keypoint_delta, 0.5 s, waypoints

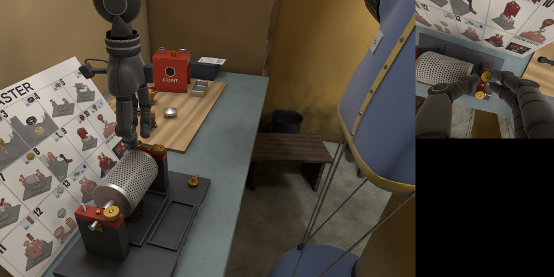R -147 334 522, 0 100 1, 3 -1 100, 21, tips 0 -22 176, 15 21 178, -15 21 178. Camera 1293, 1 55 84, 100 -3 0

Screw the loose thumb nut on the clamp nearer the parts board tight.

R502508502537500513463500487t500500500i500500500m500500500
